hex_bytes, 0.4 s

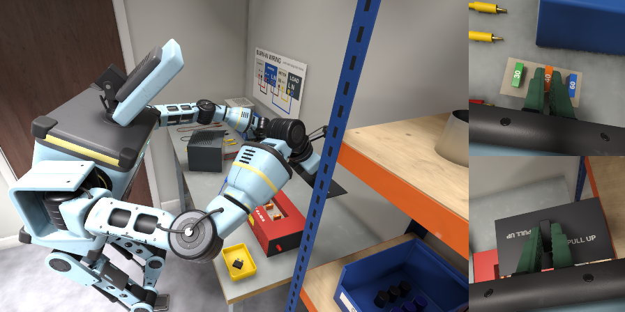R 254 419 584, 61 76 24, 35 1 -94, 13. L 123 697 1321, -17 75 64, 97 1 24, 8. Base. Camera 746, 1 52 85, 100 -2 0

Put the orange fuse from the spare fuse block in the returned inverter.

800800800800800800FFC9057FC6D5800800800FF9800800800
